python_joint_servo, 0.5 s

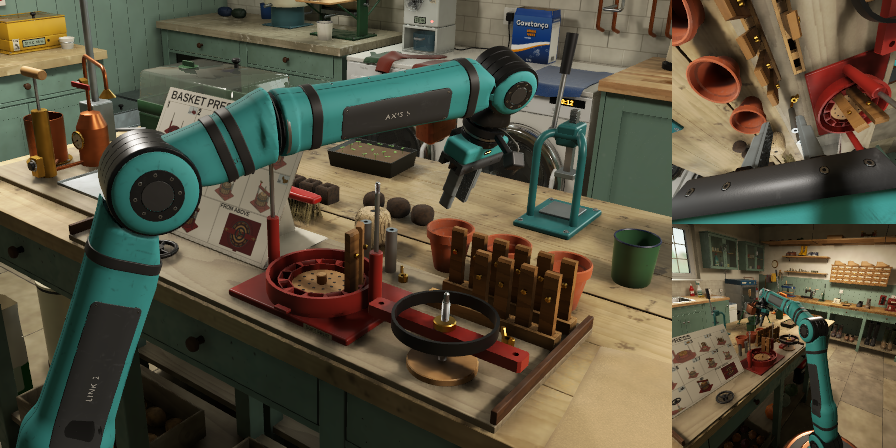R joints 7 15 70 18 101 -108, 786 -16 196, -8 32 -94, -97 -24 0, 34. Camera 15 -969 660, 45 80 -39, 87 -49 0
arm.servo_j([0.118, 0.269, 1.218, 0.322, 1.767, -1.890])
arm.gripper.move(0.034)

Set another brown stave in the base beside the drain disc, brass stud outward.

arm.servo_j([0.128, 0.311, 1.232, 0.341, 1.777, -2.034])
